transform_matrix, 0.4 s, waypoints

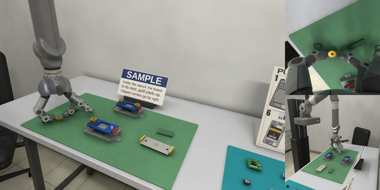R 446 63 836, 0 0 -100, 95 -30 0, 27, tips 0 -26 158, 30 124 157, 0 24 160, -30 123 158. Camera 59 -571 1254, 77 49 -41, 56 -83 6
matrix: 0.300 0.954 -0.004 0.446 0.954 -0.300 -0.004 0.063 -0.005 -0.002 -1.000 0.836; gripper: 0.027; thumb: 0.000 -0.026 0.158; index: 0.030 0.124 0.157; middle: 0.000 0.024 0.160; ring: -0.030 0.123 0.158

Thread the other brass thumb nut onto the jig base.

matrix: 0.301 0.954 -0.003 0.446 0.954 -0.301 -0.004 0.062 -0.005 -0.002 -1.000 0.836; gripper: 0.013; thumb: 0.000 -0.020 0.158; middle: 0.000 0.015 0.160; ring: -0.030 0.124 0.156
